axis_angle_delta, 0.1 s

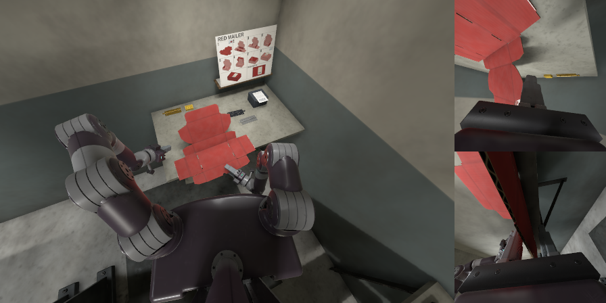R 393 -63 0, 71 71 0, 1 -1 -100, 34. L 499 253 138, 65 -45 -62, 56 83 -1, 0. Base. Camera 10 -9 859, 50 -7 -86, -14 -99 0

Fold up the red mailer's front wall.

right position: 0.0 0.0 0.0; rotation: -0.03 0.13 0.99 0.5; gripper: 0.0
left position: 0.0 0.0 0.0; gripper: 4.0
base: 0.0 0.0 0.0
